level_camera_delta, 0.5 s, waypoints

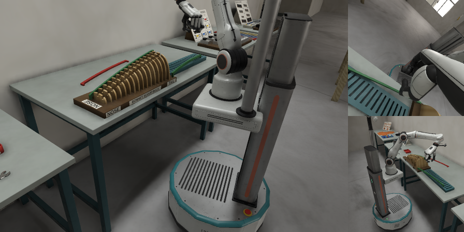R 135 329 1604, 1 100 1, 88 0 -47, 11, tips 24 43 155, 25 90 156, 9 62 105, -14 57 94, -31 55 85. Base. Camera 1381, 3 51 86, 100 -6 0

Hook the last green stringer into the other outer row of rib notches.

R491660493499503501499t500500500i500500500m500500500r500500499l501501499 B500500500
